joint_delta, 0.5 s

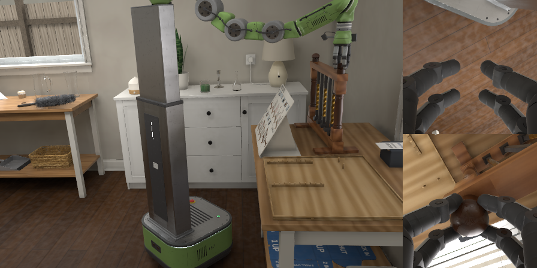R joints 62 54 19 42 114 155 33, 363 -726 1161, 0 0 -100, 94 33 0, 14, tips 20 -14 144, 18 16 145, -18 17 145, -18 -17 144. L joints 49 -9 -10 60 144 67 144, 74 287 606, -36 -2 -93, -88 -33 34, 20, tips 18 18 146, 18 -18 146, -18 -18 146, -18 18 146. Torso joints 844. Base. Camera -1099 -1551 1402, 60 74 -31, 77 -64 -5

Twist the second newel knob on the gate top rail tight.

R498501510486503496738486t498522489i502466480m502464479r502536479 L500501499499500500501500t500500500i500500500m500500500r500500500 B500500500
